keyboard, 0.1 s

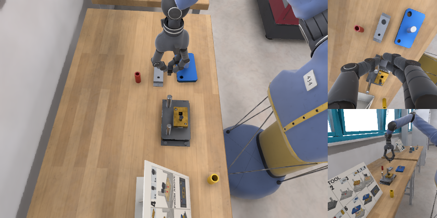R 46 624 499, 0 100 1, 96 -1 29, 8, tips 0 -16 175, 15 10 176, -15 18 178. Base. Camera 801, 4 89 46, 100 -4 0

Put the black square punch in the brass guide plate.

> d7 s22 e1 l1 x8
